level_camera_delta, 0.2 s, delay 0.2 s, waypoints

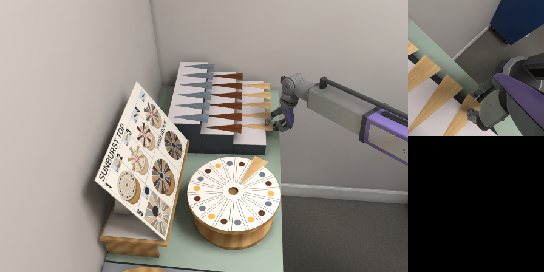R 224 1040 1129, -70 71 6, 71 71 -1, 17, tips 15 32 122, 24 63 123, 6 65 122, -8 31 78, -18 32 70. Base. Camera 1109, -3 69 72, 100 4 0

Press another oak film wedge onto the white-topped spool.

R499497500499499500494t500504499i500500500m500499500r500499499l501500500 B500501500
